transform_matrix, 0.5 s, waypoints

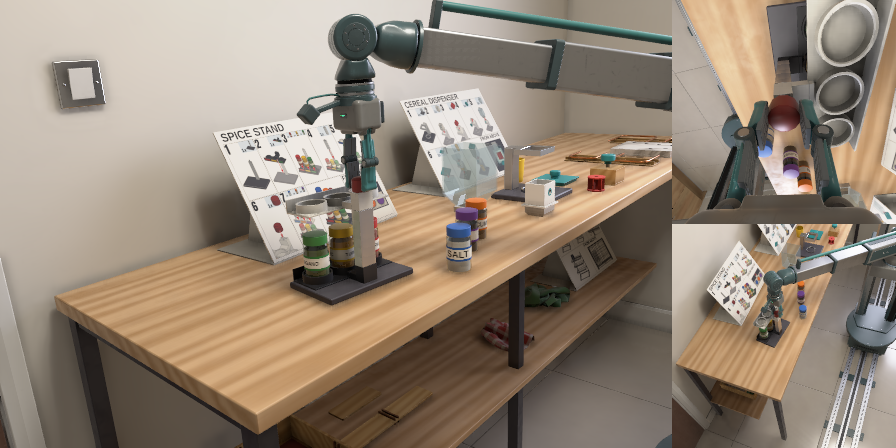R 723 -521 194, 0 0 -100, -19 -98 0, 31. Base. Camera 1442 120 391, -69 -67 -27, -68 73 -7
matrix: 0.981 -0.193 0.002 0.723 -0.193 -0.981 0.000 -0.521 0.002 0.000 -1.000 0.194; gripper: 0.031
base: 0.000 0.000 0.000

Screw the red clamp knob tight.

matrix: 0.898 -0.440 0.002 0.723 -0.440 -0.898 -0.001 -0.521 0.002 0.000 -1.000 0.194; gripper: 0.042
